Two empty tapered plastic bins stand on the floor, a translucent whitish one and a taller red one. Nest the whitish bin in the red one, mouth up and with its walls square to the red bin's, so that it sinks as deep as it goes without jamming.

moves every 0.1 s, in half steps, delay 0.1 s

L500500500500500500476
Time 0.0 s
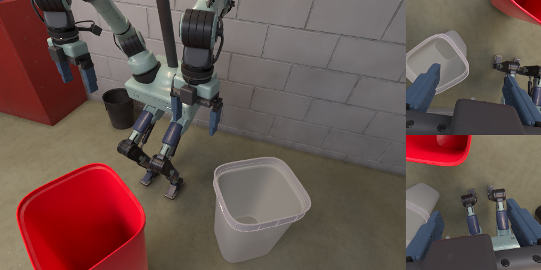C542 R418592406500600500413500549094e411538480 L503594367500600500413500550094e516535440

R498500501 L503504505500496500500
R496500505 L507512512501492502500
R491500508500502500500 L517524523502484503500
R487500513 L526538533502476503500
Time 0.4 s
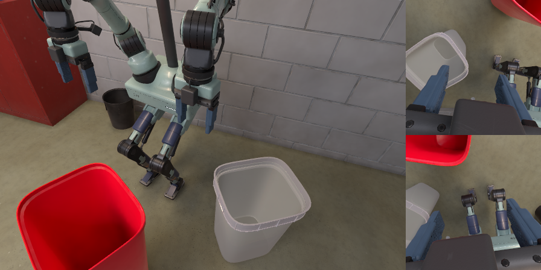C542 R418592406500600500413500549094e411538480 L504595368500600500412499547070e516534441

R484500515500504500500 L536550546505466504500
R480500520 L543560558506460506500
R478500521500504500500 L549564566504456507500
R476500522 L552568571504454507500
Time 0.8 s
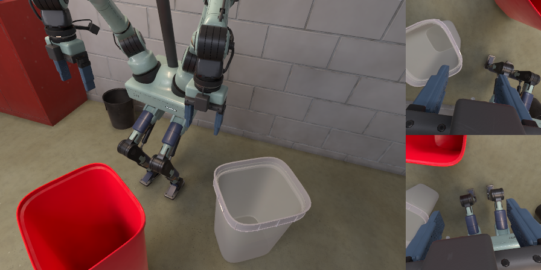C542 R415592409500600500414500551094e410537483 L510604375497600503405496529070e519532446

R476500522500504500500 L554568575503454508500
R476500522500504500500 L555570576503454508500
R476500522500504500500 L556570578503454508500
R476500522500504500500 L556572578503454508500
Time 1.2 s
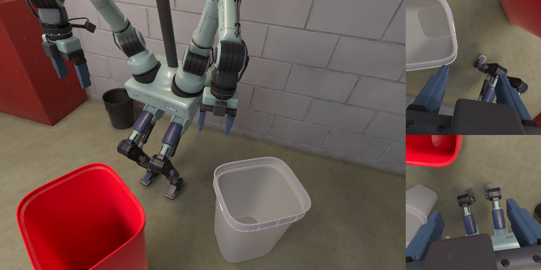C542 R411592412500600500415500553094e407535487 L519616388491600502400491503070e522529454

R475500520500504500500 L557570580503454508500
R477500519 L559572579501456509500
R478500521500504500500 L560570580501456509500
R478500521 L559572579500454507500
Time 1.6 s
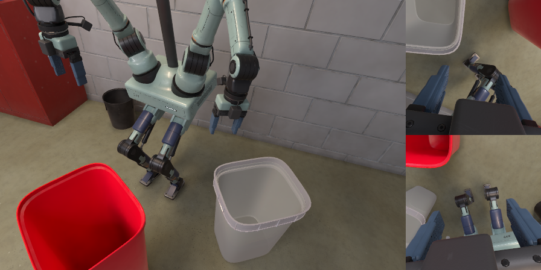C542 R407592416500600500416500555094e405534490 L529628401486599500404486476070e523527460

R476500522500504500500 L558570577500454507500
R476498522500504500500 L558570577498454508500
R476500522 L558570577498454508500
R476500522500504500500 L557570575498454508500
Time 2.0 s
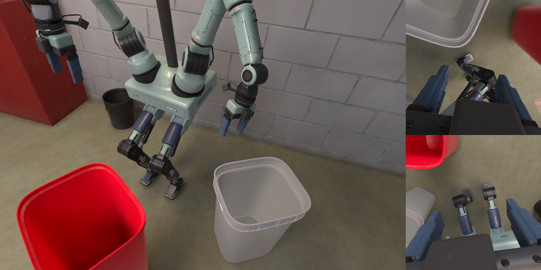C542 R403592420500600500417500556094e403532494 L539640414481598496414482452070e525527461

R476500522500504500500 L556570571497454507500
R476500522500504500500 L554570567497456507500
R478500521500504500500 L553568566497456507500
R478500521 L551568562497454507500
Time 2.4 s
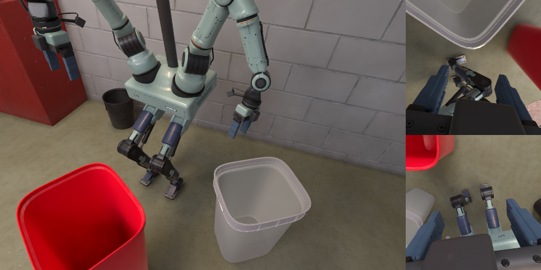C542 R399592423500600500419500558094e401531498 L548652426479597489431477431070e527530454

R475500520500504500500 L552566557494454506500
R475500520 L550566553493454504500
R476500522500504500500 L547564548493454504500
R478498521500504500500 L544564543493454504500
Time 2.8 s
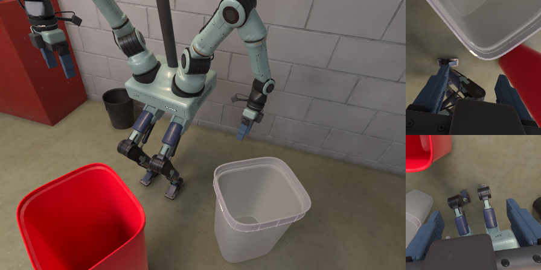C542 R395592427500600500420500560094e400531502 L557663436479596481453473416070e532540440

R478500521 L541562538493454504500
R476500522501504502500 L537562533492454503500
R476500522501504502500 L533560526492454503500
R476500522500504500500 L530558521492454503500
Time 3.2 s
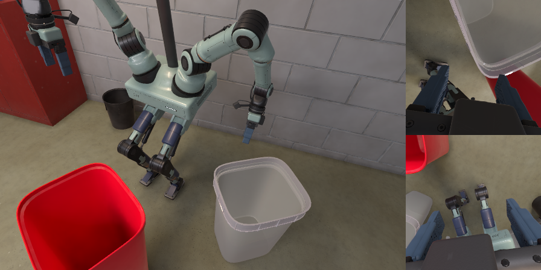C542 R392592430500600499421500561094e399530505 L563672441482595473474469409070e543554431

R476500522502504499500 L526556515492454503500
R476500522502504499500 L523554509492454503500
R478500521500504500500 L518548503494458502500
R480500517 L512542497493462500500
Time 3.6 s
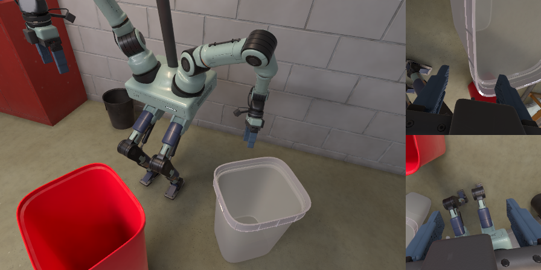C542 R388592434500600500423500563094e398530508 L568683444490593464503464407070e552566429

R484500515500502500500 L507532493494470499500
R488500510 L503524493496476500500
R493500507500502500500 L503514493
L501508497498492501500
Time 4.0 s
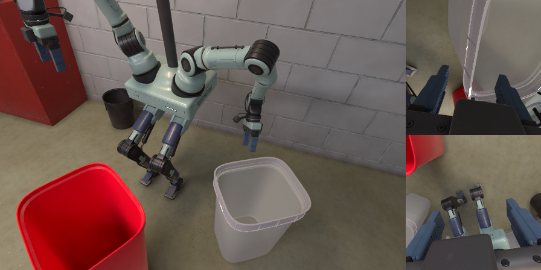C542 R385592437500600500423500564094e397529511 L569689443497591460520461410070e555573428

hold
hold
hold
L498528489
L498558478
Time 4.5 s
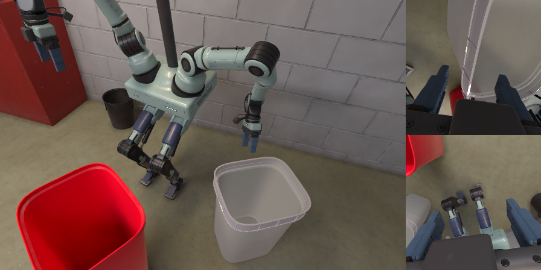C542 R385592437500600500424500565094e397529511 L570689443497591459522461411070e556574428

L495594465
L495610458
L495608458
L494594461
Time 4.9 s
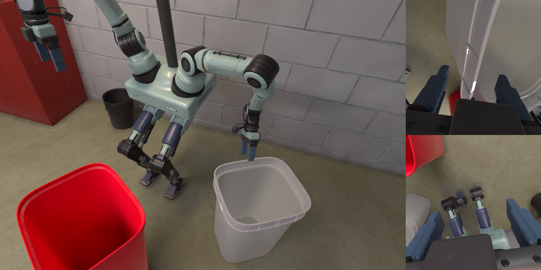C542 R385592437500600500424500565094e397529511 L569699439497591459522461411070e557585424

L496568472
L497546481
L500524488
hold
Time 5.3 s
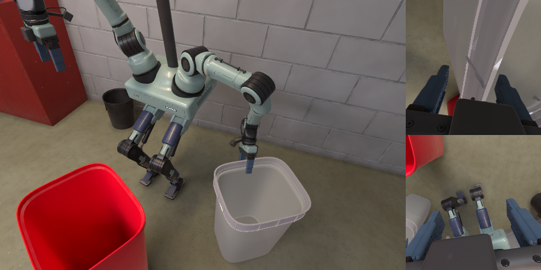C542 R385592437500600500424500565094e397529511 L568715433497591459522461411070e556597422

hold
L500500500500500500460
L500500500500500500460
L500500500500500500460
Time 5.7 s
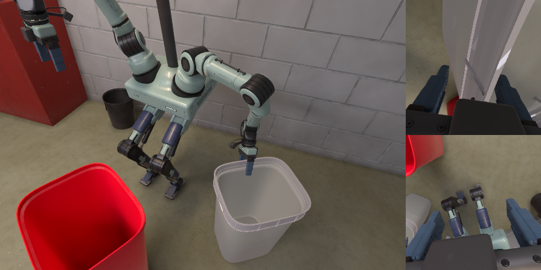C542 R385592437500600500424500565094e397529511 L568717432497591459522461411070e556598421

L500500500500500500477
L500500500
hold
hold
